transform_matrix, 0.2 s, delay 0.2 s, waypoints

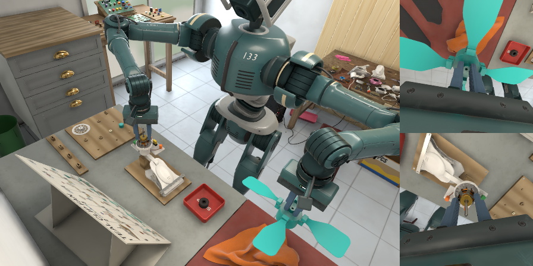R 425 -125 971, 0 1 -100, 72 -69 -1, 31. L 387 414 1076, 0 -1 -100, 2 -100 1, 13. Base. Camera 821 459 1615, -58 -47 -67, -68 73 7
right matrix: 0.694 0.720 0.000 0.425 0.720 -0.694 0.008 -0.125 0.005 -0.006 -1.000 0.971; gripper: 0.031
left matrix: 1.000 0.017 -0.002 0.387 0.017 -1.000 -0.008 0.414 -0.003 0.008 -1.000 1.076; gripper: 0.013
base: 0.000 0.000 0.000

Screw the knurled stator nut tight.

right matrix: 0.699 0.715 -0.001 0.425 0.715 -0.699 0.008 -0.126 0.005 -0.006 -1.000 0.971; gripper: 0.000
left matrix: 1.000 0.017 -0.006 0.386 0.017 -1.000 -0.002 0.415 -0.006 0.002 -1.000 1.076; gripper: 0.000
base: 0.001 0.000 0.000
